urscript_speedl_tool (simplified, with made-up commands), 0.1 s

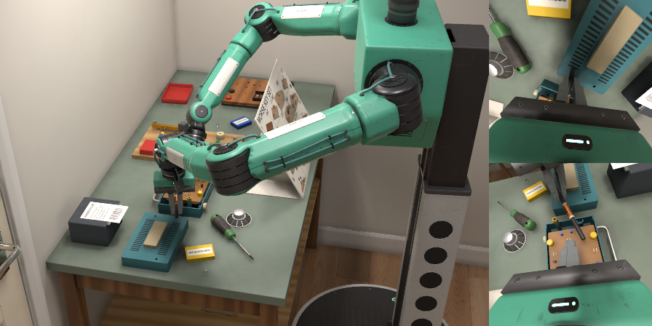R -173 1175 1678, -16 69 -70, -98 -1 22, 0. L -193 1179 1542, 0 100 0, -100 0 -8, 9. Base. Camera 1245, 0 55 83, 100 0 0

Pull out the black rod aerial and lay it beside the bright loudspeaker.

right: speedl(in_tool([0.000, 0.000, 0.000, 0.00, 0.00, 0.00]), a=5)
right: rq_move(254)
left: speedl(in_tool([0.064, 0.020, -0.063, 0.00, 0.00, 0.00]), a=5)
left: rq_move(255)
set_base([0.000, 0.000, 0.00])
